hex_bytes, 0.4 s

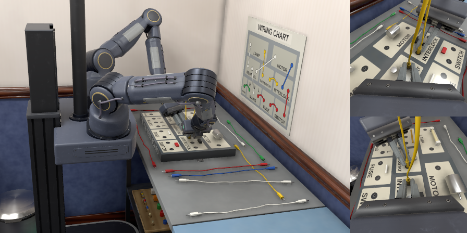R 102 692 1547, -19 68 71, 96 -1 27, 10. L 76 693 1622, 53 67 -51, -70 1 -71, 11. Base. Camera 750, 2 37 93, 100 -6 0

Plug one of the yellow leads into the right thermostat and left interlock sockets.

7A9806857800800800FFF7B280C844800800800FFF800800800
